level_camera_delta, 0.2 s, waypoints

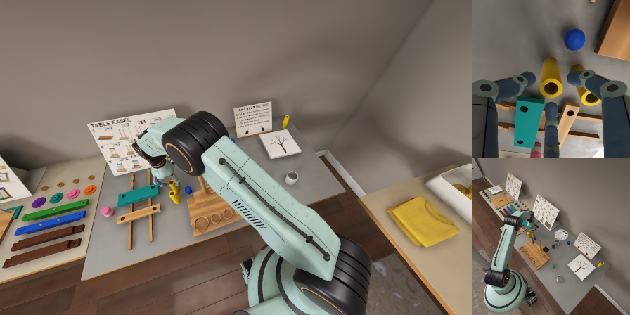R -316 678 375, 1 100 -1, 4 -1 -100, 47, tips 0 -31 146, 27 16 147, -28 16 147. Base. Head -17 53. Camera 1562, 0 79 61, 100 0 0

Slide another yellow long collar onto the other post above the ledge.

R500522501501499500500t500500500i500500500m500499500 B500500500 E505500
